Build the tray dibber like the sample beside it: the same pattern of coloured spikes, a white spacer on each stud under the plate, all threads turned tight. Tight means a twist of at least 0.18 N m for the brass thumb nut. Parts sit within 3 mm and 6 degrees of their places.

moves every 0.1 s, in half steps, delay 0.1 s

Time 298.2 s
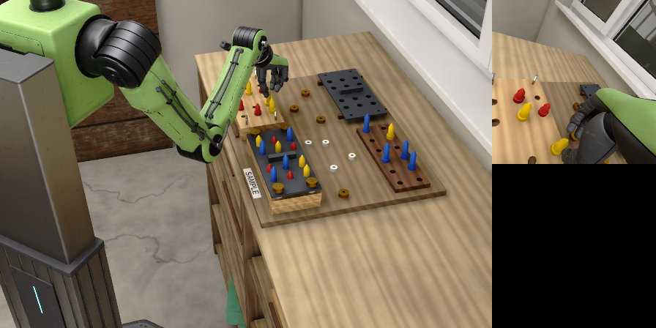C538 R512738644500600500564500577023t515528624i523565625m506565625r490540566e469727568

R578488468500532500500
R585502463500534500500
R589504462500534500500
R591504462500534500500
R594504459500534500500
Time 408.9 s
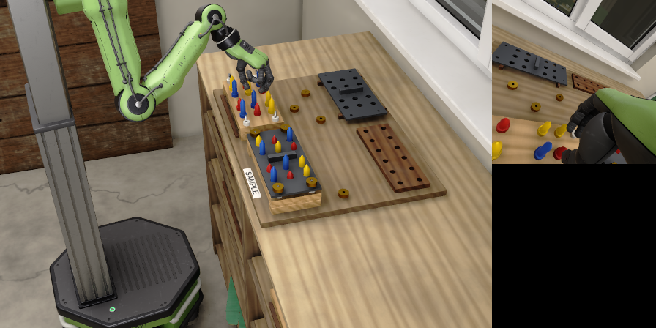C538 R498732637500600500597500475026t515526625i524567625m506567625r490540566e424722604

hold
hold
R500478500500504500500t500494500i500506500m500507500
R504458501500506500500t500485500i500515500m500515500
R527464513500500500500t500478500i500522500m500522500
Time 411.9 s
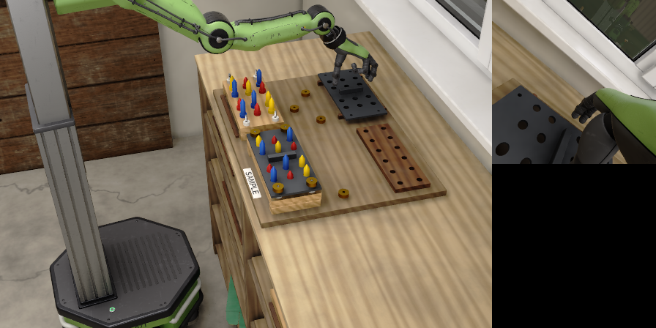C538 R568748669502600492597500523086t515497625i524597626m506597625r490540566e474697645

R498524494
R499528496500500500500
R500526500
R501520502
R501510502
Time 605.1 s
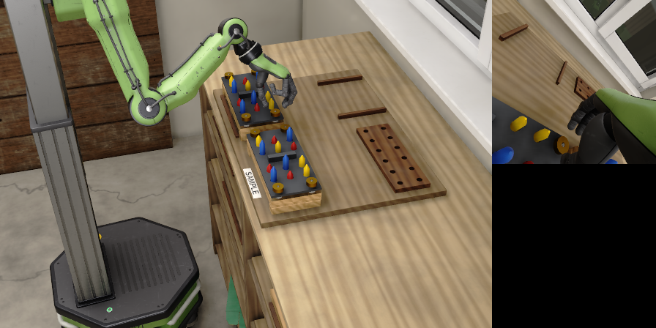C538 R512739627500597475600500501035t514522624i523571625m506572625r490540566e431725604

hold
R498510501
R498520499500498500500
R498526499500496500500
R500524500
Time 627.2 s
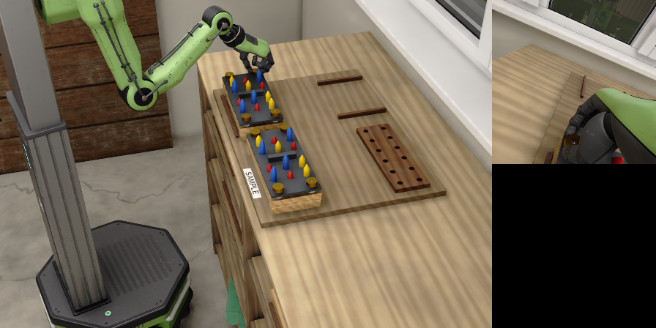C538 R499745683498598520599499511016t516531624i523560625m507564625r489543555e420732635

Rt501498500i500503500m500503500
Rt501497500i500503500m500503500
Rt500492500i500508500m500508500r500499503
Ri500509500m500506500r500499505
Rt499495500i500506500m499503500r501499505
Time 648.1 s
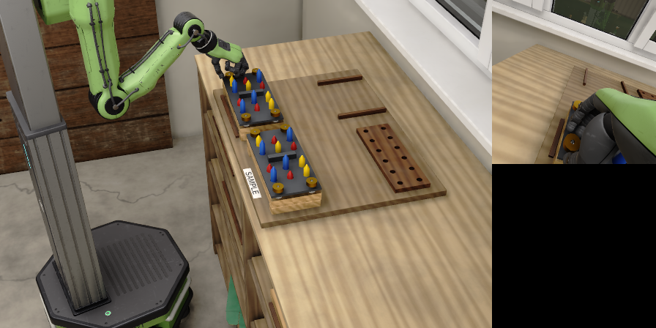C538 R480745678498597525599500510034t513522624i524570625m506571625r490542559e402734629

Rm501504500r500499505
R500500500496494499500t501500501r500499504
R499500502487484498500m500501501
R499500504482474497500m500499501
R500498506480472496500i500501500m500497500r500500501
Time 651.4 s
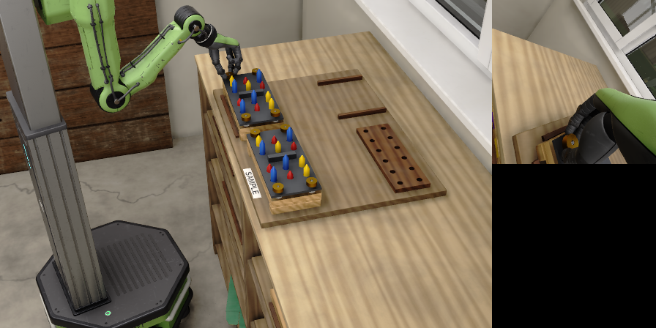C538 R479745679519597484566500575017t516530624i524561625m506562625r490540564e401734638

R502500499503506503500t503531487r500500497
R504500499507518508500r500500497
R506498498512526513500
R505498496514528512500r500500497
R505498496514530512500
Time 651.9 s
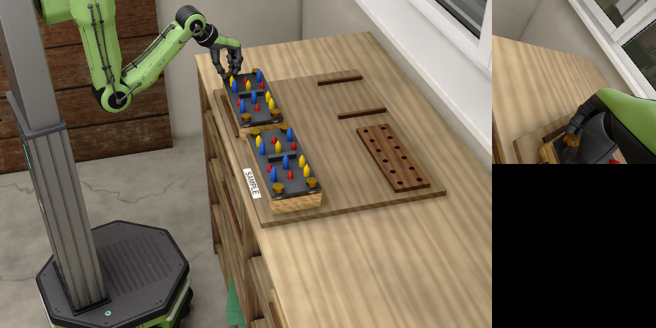C538 R480745679509599490577500563016t514530624i523560625m507563625r490540560e404734637

R505498496516530512500
R505500494516530510500i498487495r500501497
R505500494515530508500
R504500493517530507500t509531487i498488495
R504500493517530507500t511531487m498482492r500501499
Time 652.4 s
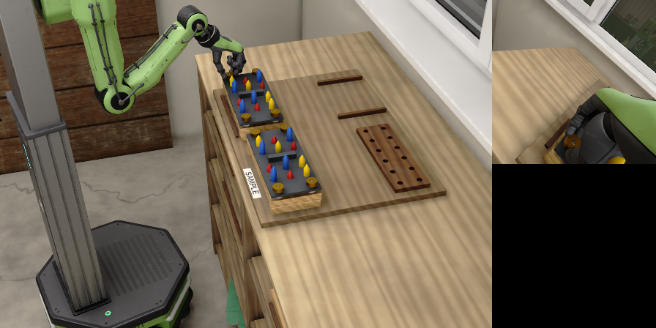C538 R480745679499600503591499541015t509530624i523558624m508564625r490541556e404734634

R504500493517530507500
R504500493519530507500
R501500491521530506500t513532487i498489496r500501500
R501502491520530504500
R502502493516524504500
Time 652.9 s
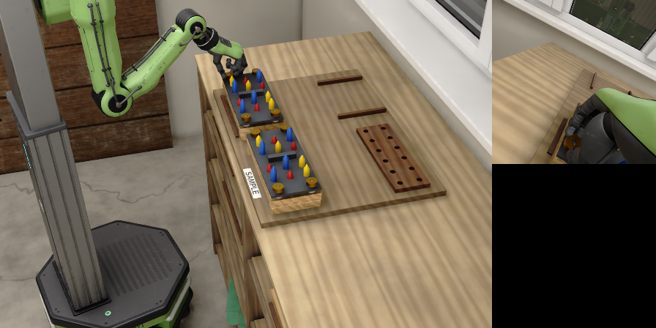C538 R480745678497598521599500516015t509531623i524558625m507563625r490543556e402734630

Rt515531487i497488495
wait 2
Rt509516495i498494497m499490496
Rt499500500i499500500m500499500
Rt500498500i500502500m500501500
Rt500498500i500503500m500503500
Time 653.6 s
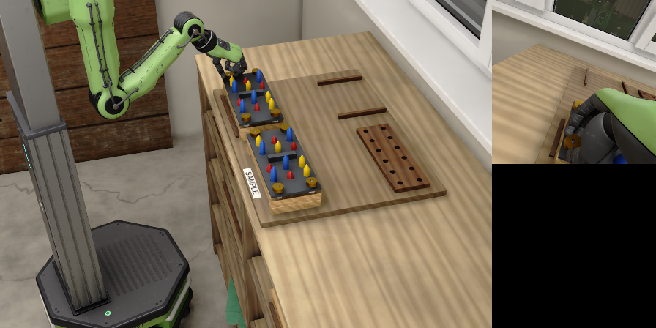C538 R480745678497597524599500511017t508530624i525559625m507564625r490543556e402734629

Rt501497500i500503500m500504500
R499500498502502499500t503493500i500509500m500509500r500499502
Rt505492500i500511500m500511500r500499505
Rt505495500i499508500m500510500r500499505
Rm499505500r500499506
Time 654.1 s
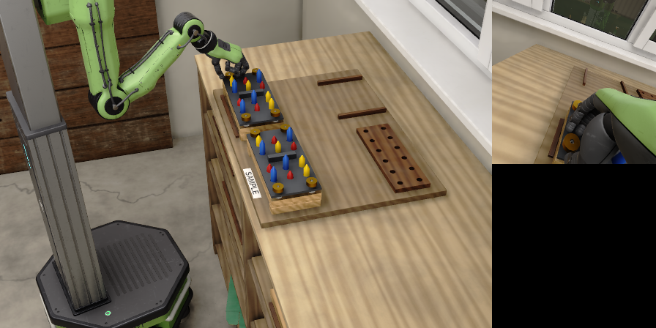C538 R480745678498597525599500510038t513521624i525572625m507575625r490542560e402734629

Rm500498500r500499505
Rt501501500r500499504
Rt501501501m500496501
hold
hold
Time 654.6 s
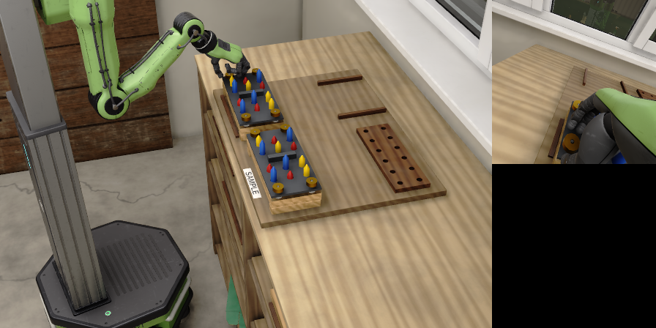C538 R480745678498597525599500510036t514522624i524572625m507573625r490541565e402734628

Rm500499500
R500490500
R501470502498500501500
R506452505494494500500m500499500
R509444510487484500500
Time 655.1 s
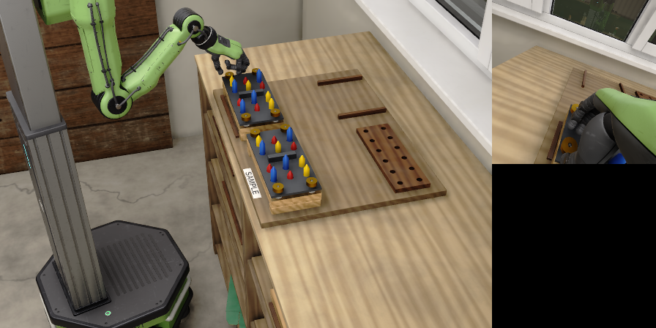C538 R481739678497597523599500512035t514522625i524572625m506572626r490541565e406734631

R512448511482478497500
R514456510482474495500
R514462510482474495500
R512462511484474495500
R512462513486474494500
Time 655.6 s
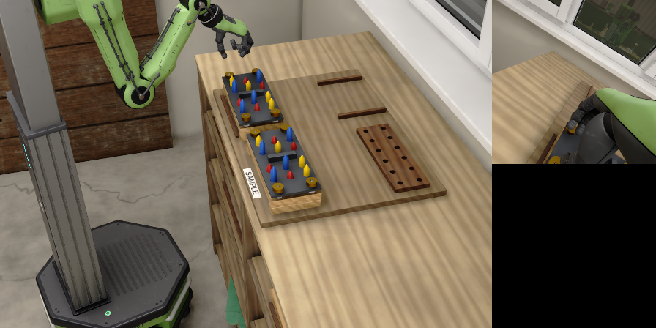C538 R484726680498600506593499536035t514522625i524572625m506572626r490541565e420732641

R517456514488478495500
R514464510491486497500
R507482504
hold
R498498501500500500500
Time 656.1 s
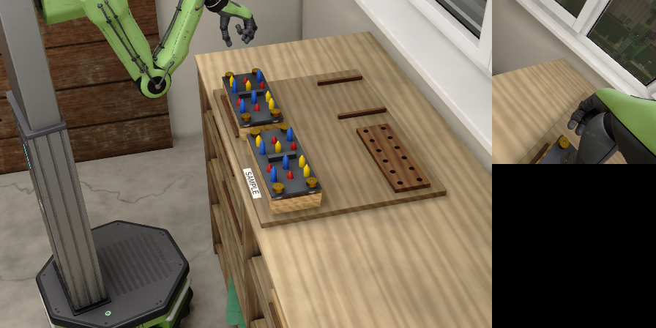C538 R487720682500600500589500545035t514522625i524572625m506572626r490541565e428729647

R498500501
hold
hold
hold
hold
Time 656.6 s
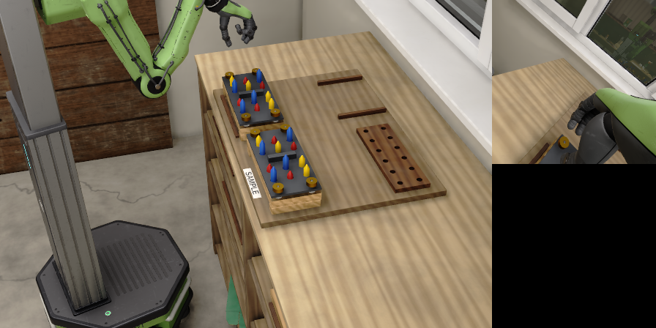C538 R487720682500600500589500545035t514522625i524572625m506572626r490541565e428729647

hold
hold
hold
hold
hold
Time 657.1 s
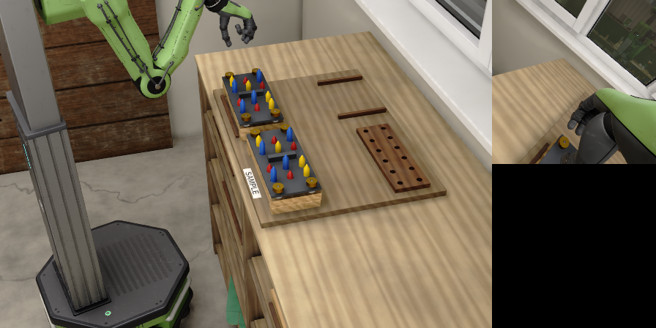C538 R487720682500600500589500545035t514522625i524572625m506572626r490541565e428729647

done
